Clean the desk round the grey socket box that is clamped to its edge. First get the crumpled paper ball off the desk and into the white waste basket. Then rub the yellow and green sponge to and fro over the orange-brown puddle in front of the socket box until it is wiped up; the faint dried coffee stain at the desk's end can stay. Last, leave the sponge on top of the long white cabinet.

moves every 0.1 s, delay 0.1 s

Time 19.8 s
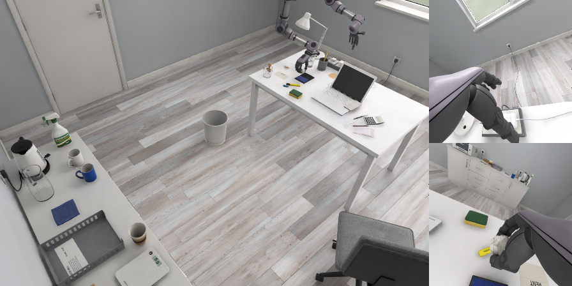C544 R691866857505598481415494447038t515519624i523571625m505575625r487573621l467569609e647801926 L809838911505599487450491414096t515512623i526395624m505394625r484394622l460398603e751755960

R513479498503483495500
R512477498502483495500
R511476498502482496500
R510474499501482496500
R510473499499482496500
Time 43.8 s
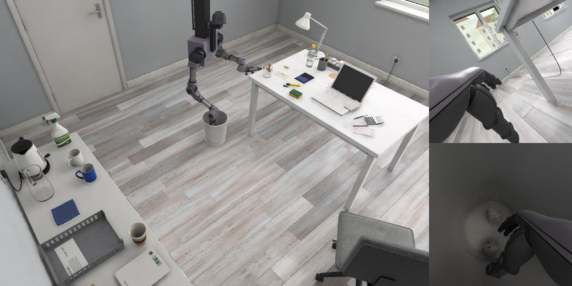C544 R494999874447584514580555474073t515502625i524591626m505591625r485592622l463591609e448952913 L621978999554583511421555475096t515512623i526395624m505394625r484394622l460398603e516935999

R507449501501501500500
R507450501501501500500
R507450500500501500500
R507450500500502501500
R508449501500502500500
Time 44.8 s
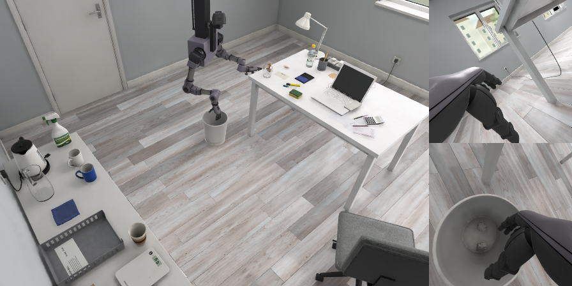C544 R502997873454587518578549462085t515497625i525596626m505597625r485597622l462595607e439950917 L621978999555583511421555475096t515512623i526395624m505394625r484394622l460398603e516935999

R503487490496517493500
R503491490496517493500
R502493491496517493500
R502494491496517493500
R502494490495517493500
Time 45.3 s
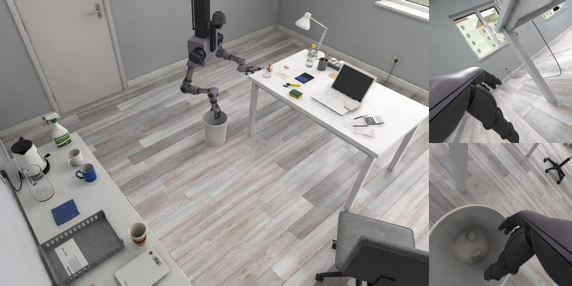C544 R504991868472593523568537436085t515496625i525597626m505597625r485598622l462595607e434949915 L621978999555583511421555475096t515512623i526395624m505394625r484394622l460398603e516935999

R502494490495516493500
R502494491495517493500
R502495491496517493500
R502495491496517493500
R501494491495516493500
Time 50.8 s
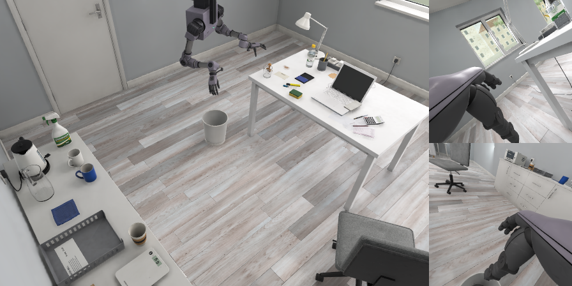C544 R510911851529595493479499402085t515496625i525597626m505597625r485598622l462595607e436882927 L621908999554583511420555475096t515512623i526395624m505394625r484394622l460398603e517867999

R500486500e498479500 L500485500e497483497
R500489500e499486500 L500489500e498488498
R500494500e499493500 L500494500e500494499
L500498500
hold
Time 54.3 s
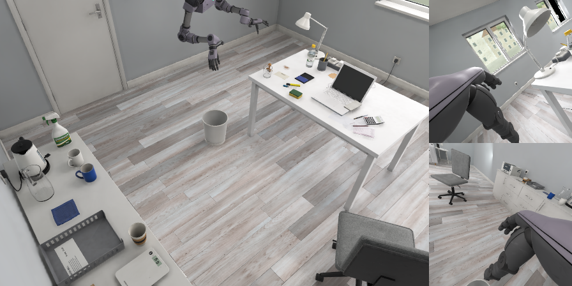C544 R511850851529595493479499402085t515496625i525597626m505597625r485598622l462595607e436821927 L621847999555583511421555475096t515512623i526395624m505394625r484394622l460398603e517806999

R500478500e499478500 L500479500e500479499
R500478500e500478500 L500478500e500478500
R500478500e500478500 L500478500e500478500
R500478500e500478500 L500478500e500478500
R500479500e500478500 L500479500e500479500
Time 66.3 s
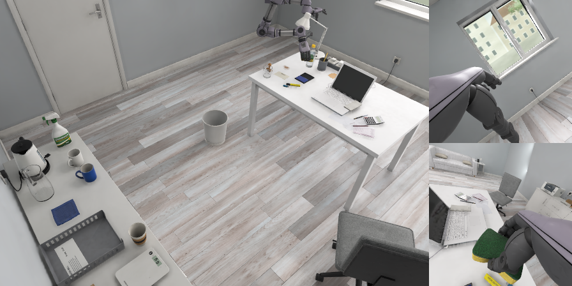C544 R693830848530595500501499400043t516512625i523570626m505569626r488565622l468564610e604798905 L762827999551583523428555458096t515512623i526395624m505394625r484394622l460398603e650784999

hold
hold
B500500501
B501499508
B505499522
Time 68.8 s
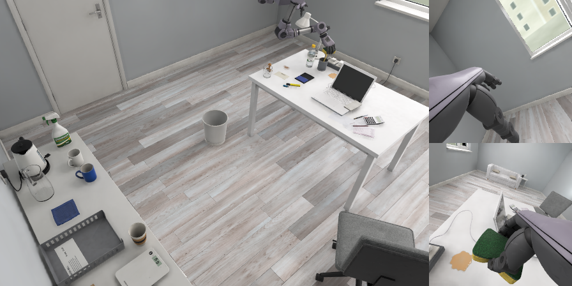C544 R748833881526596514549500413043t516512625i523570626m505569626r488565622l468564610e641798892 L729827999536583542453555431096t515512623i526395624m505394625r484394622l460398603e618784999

R516528512501483502500
R515529512501482501500
R515530512501482501500
R514531511500482500500
R514532510500482499500
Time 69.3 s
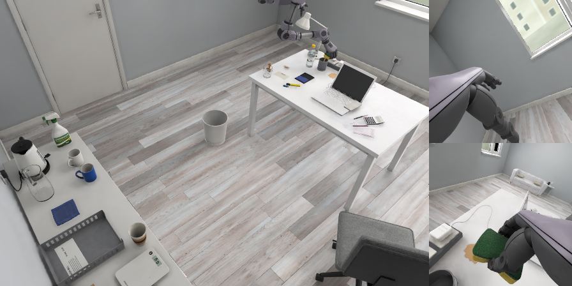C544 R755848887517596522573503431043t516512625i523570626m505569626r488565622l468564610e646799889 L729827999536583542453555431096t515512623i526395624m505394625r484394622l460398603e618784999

R514533508501481499500
R513534505501482498500
R513535503501482496500
R511538500500483495500
R511540496500484495500
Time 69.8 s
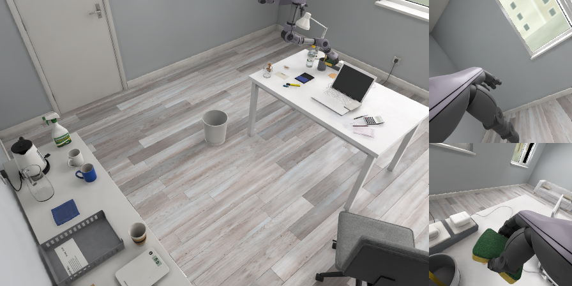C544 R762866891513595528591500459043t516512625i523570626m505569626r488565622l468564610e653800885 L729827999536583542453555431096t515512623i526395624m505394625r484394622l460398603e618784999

R507543495500490496500
R504544497500496497500
R500543501500499499500
R499540501
R500531500
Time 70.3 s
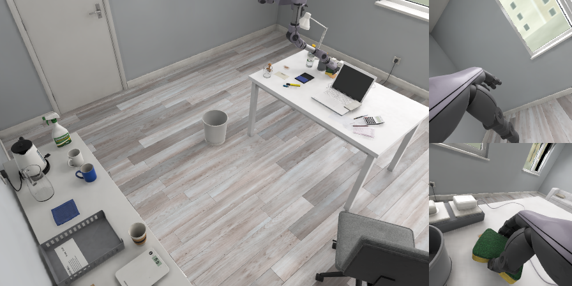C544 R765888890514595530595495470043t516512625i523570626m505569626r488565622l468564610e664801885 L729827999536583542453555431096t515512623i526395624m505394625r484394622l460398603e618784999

R501521499
R509511497
R520504493
R534501489t499508500
R542501487l500499500
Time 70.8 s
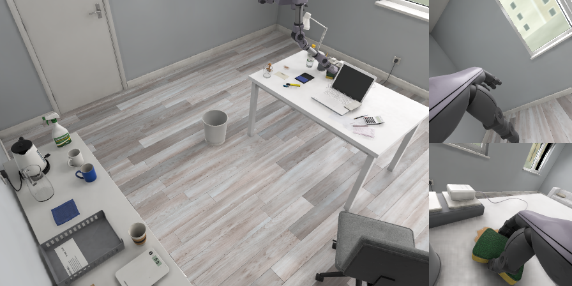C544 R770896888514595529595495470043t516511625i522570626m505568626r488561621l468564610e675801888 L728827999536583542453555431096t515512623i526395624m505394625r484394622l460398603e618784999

R540500490
R528500495
R505501503
R486501509
R467501515
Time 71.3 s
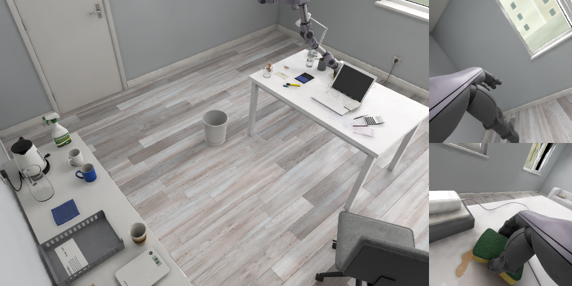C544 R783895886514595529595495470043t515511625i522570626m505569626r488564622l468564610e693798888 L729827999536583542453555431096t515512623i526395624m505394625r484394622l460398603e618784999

R459501517
R462501516
R473501513
R494501507
R514501501
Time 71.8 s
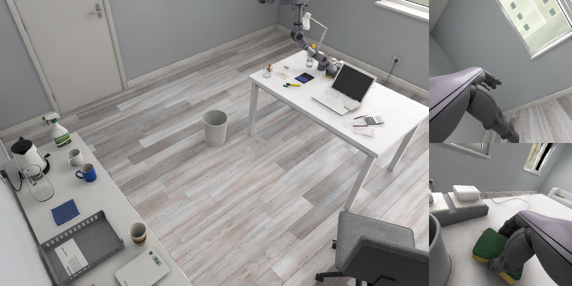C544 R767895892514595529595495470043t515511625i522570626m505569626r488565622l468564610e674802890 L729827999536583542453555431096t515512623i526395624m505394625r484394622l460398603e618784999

R534501496
R544501493
R541501493
R529500495
R506501502
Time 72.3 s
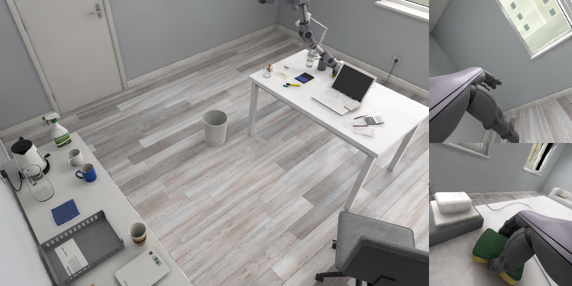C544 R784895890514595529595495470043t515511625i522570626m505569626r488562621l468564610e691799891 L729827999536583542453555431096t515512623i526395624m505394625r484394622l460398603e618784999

R486501509
R468501515
R458501517
R461501516
R471501513
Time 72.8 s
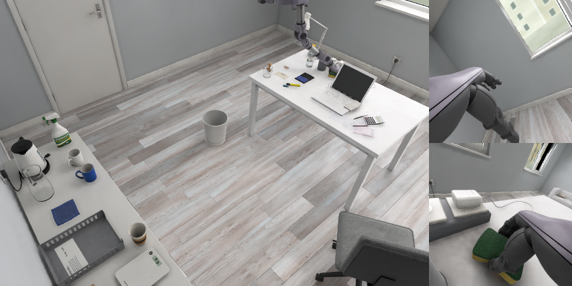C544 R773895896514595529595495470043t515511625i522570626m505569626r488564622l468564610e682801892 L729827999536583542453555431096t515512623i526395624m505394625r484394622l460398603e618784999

R485501508
R494501504
hold
hold
R509501499
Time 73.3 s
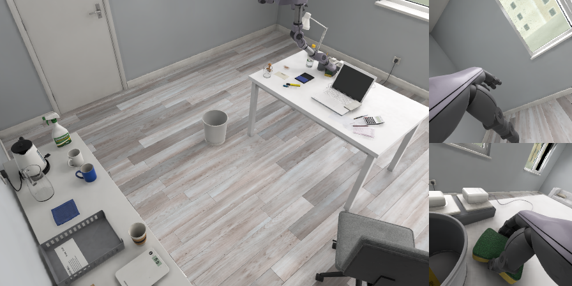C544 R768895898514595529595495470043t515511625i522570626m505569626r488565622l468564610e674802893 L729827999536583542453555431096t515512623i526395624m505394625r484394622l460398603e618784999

R521502498
R535501495
R544501492
R541500492
R530500495
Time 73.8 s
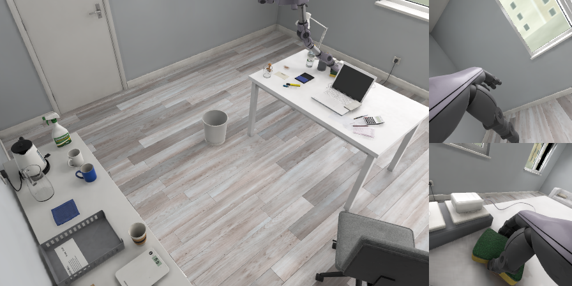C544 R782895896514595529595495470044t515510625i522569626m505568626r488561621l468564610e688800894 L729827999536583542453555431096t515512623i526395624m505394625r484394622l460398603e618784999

R507501501
R487501507
R467501512
R456502514
R459502511
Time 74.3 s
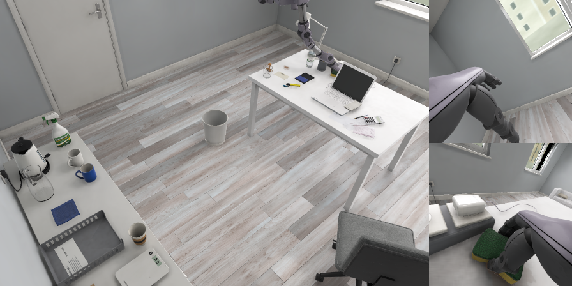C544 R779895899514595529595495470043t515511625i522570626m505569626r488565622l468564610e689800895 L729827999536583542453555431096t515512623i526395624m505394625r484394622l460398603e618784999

R470500508
R484494504
R494486502
R501473501
R501464500
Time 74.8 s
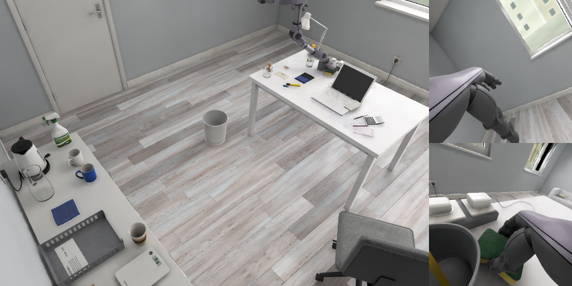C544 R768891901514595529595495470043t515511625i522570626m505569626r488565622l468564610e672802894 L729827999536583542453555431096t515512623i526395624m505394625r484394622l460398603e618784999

R498458499500502501500
R495456497500504502500
R492457494500509503500
R489461490500514504500
R486464488500517504500
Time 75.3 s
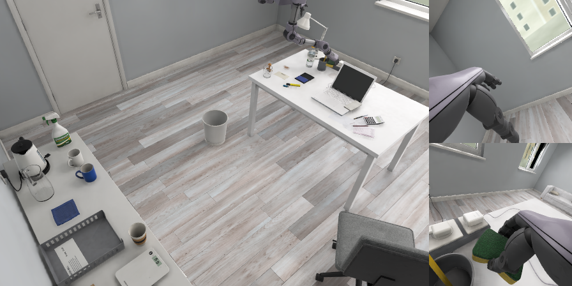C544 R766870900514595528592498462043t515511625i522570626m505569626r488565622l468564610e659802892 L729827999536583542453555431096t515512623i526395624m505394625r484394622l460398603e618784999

R485464486500518503500
R485465484499518503500
R485466483499517502500
R485467483499517501500
R483468483499518500500
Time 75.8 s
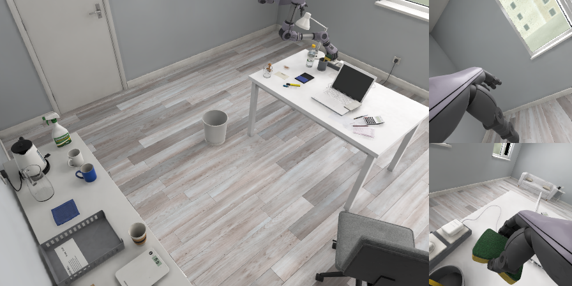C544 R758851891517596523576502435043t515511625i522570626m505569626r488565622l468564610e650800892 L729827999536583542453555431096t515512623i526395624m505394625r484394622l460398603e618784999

R483469484499518499500
R482469484499517498500
R483471484500516498500
R484473485500515499500
R488480489499511499500
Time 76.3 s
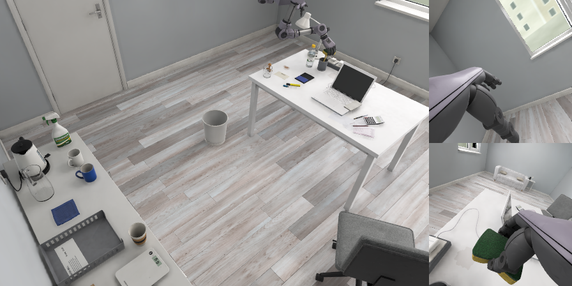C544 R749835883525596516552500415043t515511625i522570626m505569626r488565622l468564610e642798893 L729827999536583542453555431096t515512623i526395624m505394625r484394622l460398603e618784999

R492487493499508499500
R496494496
hold
hold
hold
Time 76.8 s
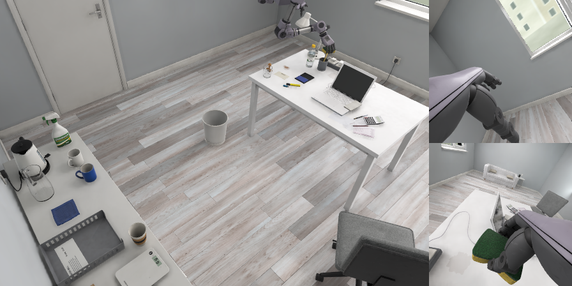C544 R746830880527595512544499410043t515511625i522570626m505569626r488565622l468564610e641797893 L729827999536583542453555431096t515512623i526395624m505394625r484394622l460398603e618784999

hold
B497498499
B491493499
B484488499
B478483498
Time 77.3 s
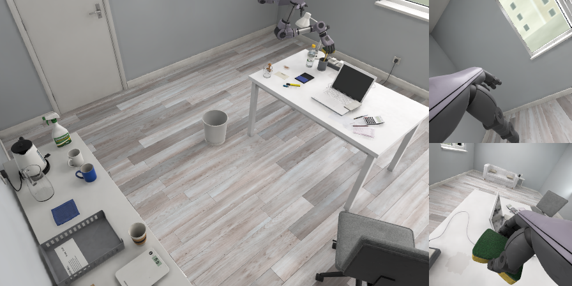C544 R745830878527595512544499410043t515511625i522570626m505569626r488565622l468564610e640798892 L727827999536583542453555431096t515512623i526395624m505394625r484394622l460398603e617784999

B472479497
B466474497
B461469497
B456466496
B453464496
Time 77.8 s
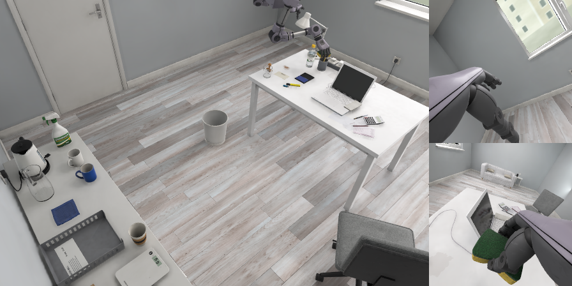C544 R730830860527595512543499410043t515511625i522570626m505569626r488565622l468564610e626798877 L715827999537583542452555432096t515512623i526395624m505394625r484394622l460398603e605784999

B448461495
B445458495
B444457495
B442455495
B441455495
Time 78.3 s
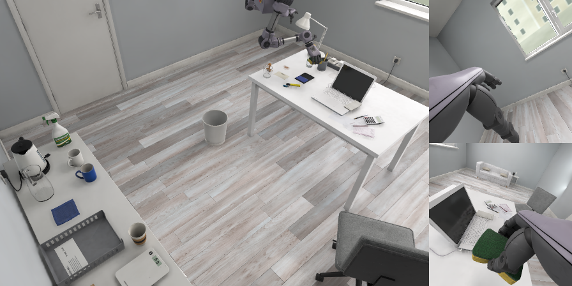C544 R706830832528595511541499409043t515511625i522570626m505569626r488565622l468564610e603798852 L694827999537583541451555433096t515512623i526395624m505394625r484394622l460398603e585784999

B441454495
B443456495
B442456494
B445458495
B449461495
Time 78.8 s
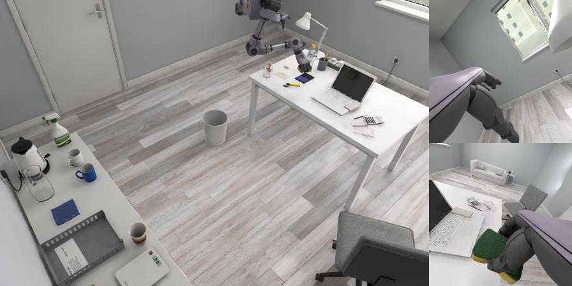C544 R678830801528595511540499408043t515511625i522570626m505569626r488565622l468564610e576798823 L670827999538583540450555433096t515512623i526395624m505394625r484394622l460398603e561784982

B453463496
B456466496
B461470497
B466474497
B471478497
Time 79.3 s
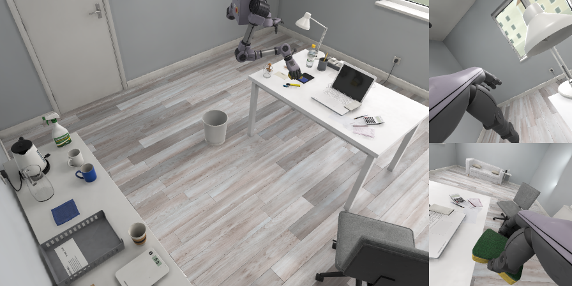C544 R657830779528595511538499408043t515511625i522570626m505569626r488565622l468564610e554797801 L652827980539583540449555434096t515512623i526395624m505394625r484394622l460398603e541784960

B477483498
B484488499
B491492499
B496496498
B495493493
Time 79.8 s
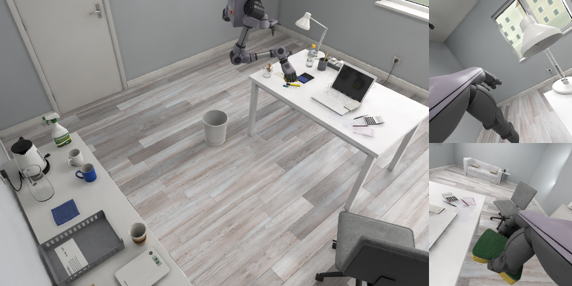C544 R648830770528595510538499407043t515511625i522570626m505569626r488565622l468564610e544797791 L645827971539583540448555435096t515512623i526395624m505394625r484394622l460398603e532784950

B489485484
B480474473
B472465463
B466457455
B463453449
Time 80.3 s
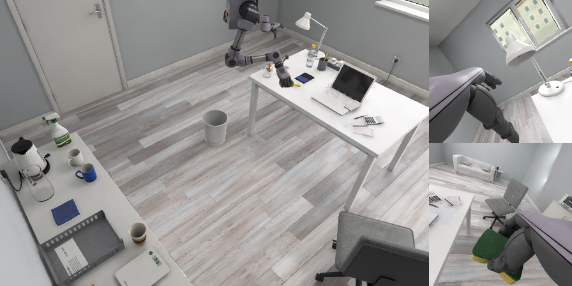C544 R634830749529595508529499404043t515511625i522570626m505569626r488565622l468564610e534798781 L648827950542583536443555439096t515512623i526395624m505394625r484394622l460398603e534784941

B460449446
B457447442
B457447443
B461451447
B464455451
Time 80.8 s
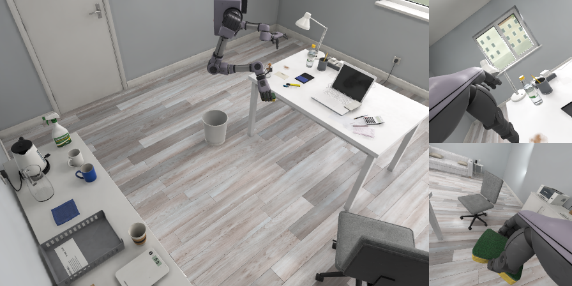C544 R595830707530595502510499401043t515511625i522570626m505569626r488565622l468564610e504797758 L648827901548583527432555452096t515512623i526395624m505394625r484394622l460398603e534784915

B470462458
B476469466
B484478477
B491488487
B496493494
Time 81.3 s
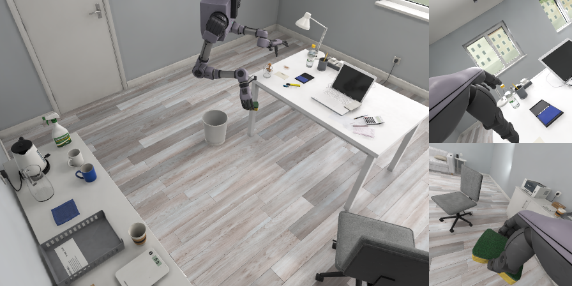C544 R566830685530595498497499400043t515511625i522570626m505569626r488565622l468564610e479797746 L643827870552583521427555461096t515512623i526395624m505394625r484394622l460398603e532784896

B498489491
B495478481
B491465470
B488453460
B485444452
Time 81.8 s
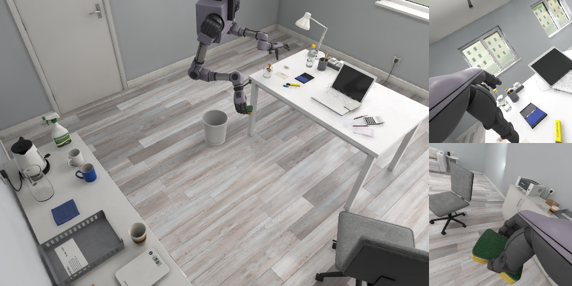C544 R553830672530595496491499400043t515511625i522570626m505569626r488565622l468564610e472798740 L643827853553583517424555466096t515512623i526395624m505394625r484394622l460398603e533784887

B484440448
B482437445
B482435443
B483437444
B484440447
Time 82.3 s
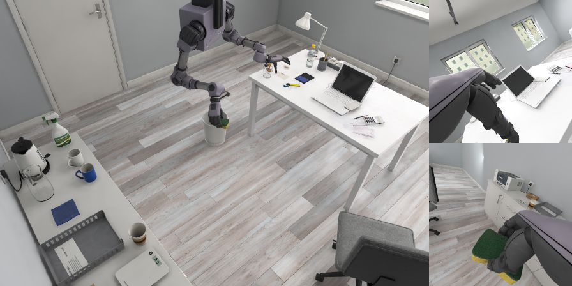C544 R510830638529595491472499404043t515511625i522570626m505569626r488565622l468564610e445797721 L633827798555583507419555481096t515512623i526395624m505394625r484394622l460398603e532784854

B485446453
B488455461
B491466470
B495478481
B498491492
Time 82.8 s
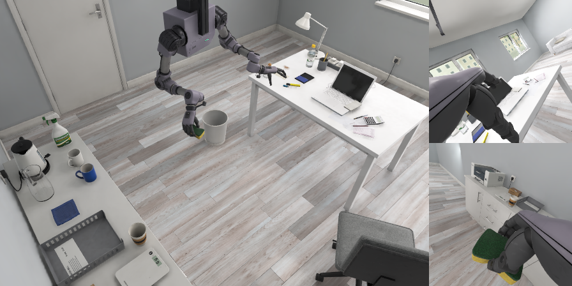C544 R474830618527595486458499409043t515511625i522570626m505569626r488565622l468564610e419797709 L619827758555583499417555493096t515512623i526395624m505394625r484394622l460398603e527784827

B501493494
B503486487
B505472475
B507459465
B509448457
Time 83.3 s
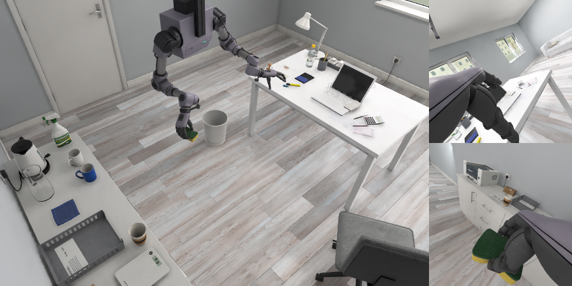C544 R463830611526595485453499412043t515511625i522570626m505569626r488565622l468564610e414798705 L616827743555583495417555498096t515512623i526395624m505394625r484394622l460398603e527784818

B509441451
B510435445
B510433442
B510433442
B509437446
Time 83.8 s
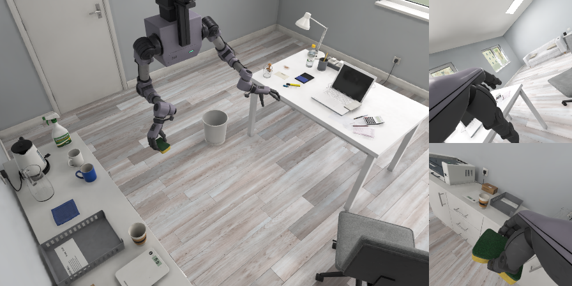C544 R422830586523595480437499422043t515511625i522570626m505569626r488565622l468564610e392797689 L596827687554583485418555513096t515512623i526395624m505394625r484394622l460398603e523784779

B509442450
B508449456
B507460465
B505471474
B503483485
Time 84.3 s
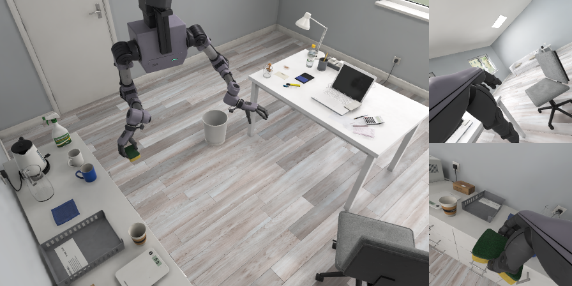C544 R383830572519595477426499433043t515511625i522570626m505569626r488565622l468564610e369797678 L571827644550583477421555526096t515512623i526395624m505394625r484394622l460398603e514784744

hold
hold
hold
hold
hold
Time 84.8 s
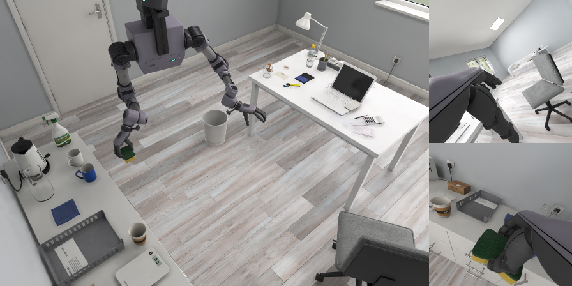C544 R380830571519595477425499434043t515511625i522570626m505569626r488565622l468564610e365797677 L569827640550583476421555528096t515512623i526395624m505394625r484394622l460398603e512784739

hold
hold
R499506495
R497514490500501500500
R494525482
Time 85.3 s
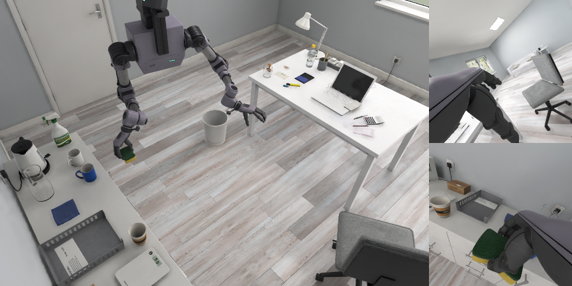C544 R379832570519595477424499434043t515511625i522570626m505569626r488565622l468564610e365798676 L569827640550583476421555528096t515512623i526395624m505394625r484394622l460398603e512784739

R491533476500502500500
R486537472499503501500
R480539470499504501500
R474538471499505501500
R470533472499506500500
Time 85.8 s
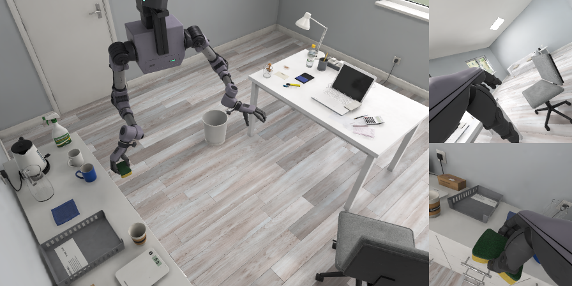C544 R372850556517595475421498438043t515511625i522570626m505569626r488565622l468564610e357799663 L569827640550583476421555528096t515512623i526395624m505394625r484394622l460398603e512784739

R466529474499507500500
R461526474499507501500
R458523476498508501500
R458523479498508501500
R466530484499507501500
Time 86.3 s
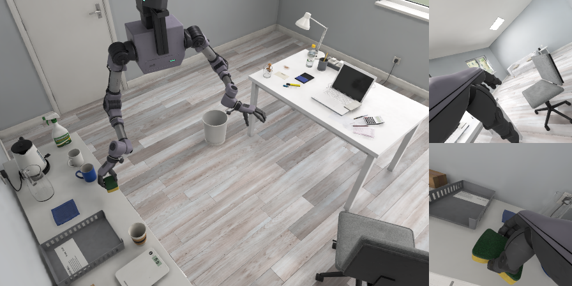C544 R352864543513595471414496449043t515511625i522570626m505569626r488565622l468564610e349798648 L569827640550583476421555528096t515512623i526395624m505394625r484394622l460398603e512784739

R478536489499505501500
R490541495
R497540499
R501532501
R502521501i500498499
